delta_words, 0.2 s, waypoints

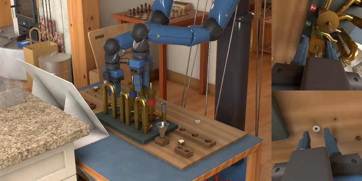R -122 773 1906, 0 100 0, -69 0 73, 35. L 5 661 1699, 0 100 0, -61 0 -79, 39. Base. Camera 829, -1 37 93, 100 3 0

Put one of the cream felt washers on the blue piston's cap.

R right 0 tipaway 0 L right 0 cw 17 close 10 B500500500
